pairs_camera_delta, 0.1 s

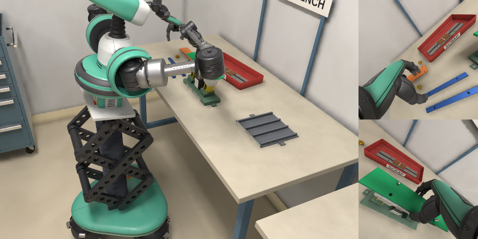R 127 -273 1642, -2 81 58, 92 -22 33, 51, tips 15 11 124, 25 77 126, 6 77 126, -10 43 56, -22 42 51. L -22 -463 1892, -2 81 58, -92 21 -33, 64, tips 15 -7 124, 24 -86 126, 6 -86 126, -10 -40 66, -21 -39 60. Base. Camera 1750, 2 -81 -58

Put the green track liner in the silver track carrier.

R: position x=+0 y=+4 z=+3 rotation rx=+0.4 ry=+0.1 rz=-0.1 grip=-15 thumb thumb_x=+1 thumb_y=+21 thumb_z=-2 index index_x=-1 index_y=-10 index_z=-1 middle middle_x=+0 middle_y=-10 middle_z=-3 ring ring_x=+0 ring_y=-1 ring_z=+0 little little_x=+0 little_y=+0 little_z=+0 | L: position x=+0 y=+0 z=+0 grip=-1 thumb thumb_x=+0 thumb_y=+0 thumb_z=+0 index index_x=+0 index_y=+0 index_z=+0 middle middle_x=+0 middle_y=+0 middle_z=+0 ring ring_x=+0 ring_y=+0 ring_z=+0 little little_x=+0 little_y=+0 little_z=+0 | base forward=+0 left=+0 turn_left=+0.0
